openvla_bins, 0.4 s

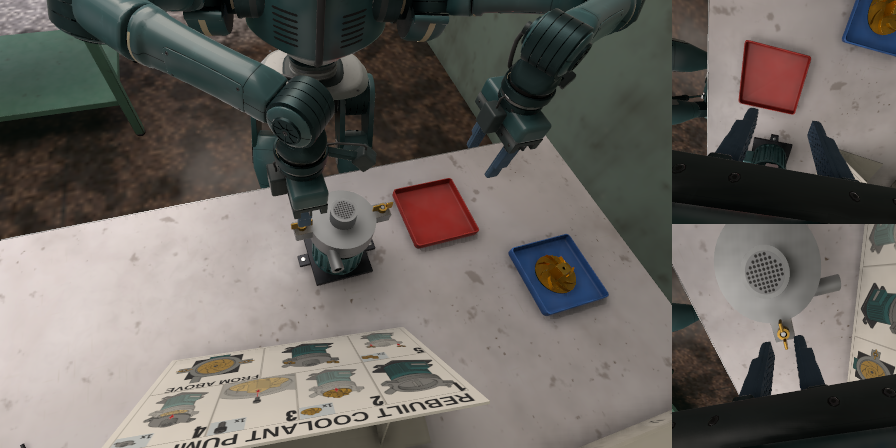R -55 -20 595, -7 50 86, 28 84 -46, 23. L 253 -117 634, -7 49 87, 29 84 -46, 56. Base. Camera 705, 7 -50 -86

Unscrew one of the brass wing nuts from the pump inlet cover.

127 138 145 128 128 128 54 128 128 128 128 128 128 131 128 128 128
